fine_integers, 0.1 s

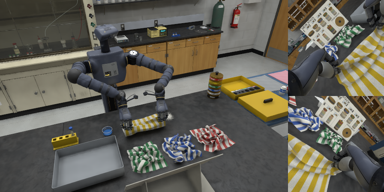R 631 -39 79, 14 -1 -99, 98 -11 14, 0, tips 16 40 126, 23 54 127, 3 52 127, -13 47 122, -27 48 109. L 654 174 79, 13 -5 -99, -93 35 -14, 0, tips 15 -35 125, 21 -48 125, 4 -49 127, -13 -47 122, -28 -49 109. Base. Camera 1546 -295 899, -79 32 -52, 41 91 -5
63126,-3887,7947,22572,20277,1421,0,1559,3965,12611,2291,5403,12667,281,5222,12694,-1254,4689,12206,-2712,4846,10950,65398,17440,7912,-17392,25185,-1808,0,1498,-3473,12514,2097,-4840,12503,441,-4943,12683,-1284,-4695,12195,-2795,-4884,10928,0,0,0

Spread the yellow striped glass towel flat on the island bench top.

65056,-4153,5925,22637,20328,1382,48,1800,6721,11533,1995,3807,12021,425,4299,12219,-1242,4721,12178,-2705,4843,10950,67225,17224,5886,-17412,25229,-1513,0,1725,-5995,11541,1946,-3571,11916,488,-4031,12185,-1283,-4685,12192,-2784,-4942,10928,1,0,2
